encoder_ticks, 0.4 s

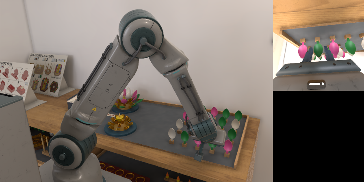R joints 73 29 23 127 95 27 -146, 460 -311 62, 73 2 -68, -3 100 0, 40. Torso joints 462. Base. Camera -364 -496 568, 80 50 -33, 51 -86 -5
2874,2381,2307,3489,3132,2357,393,40,462,0,0,2048

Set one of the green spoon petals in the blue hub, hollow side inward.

2879,2409,2306,3496,3220,2397,286,35,462,0,0,2048
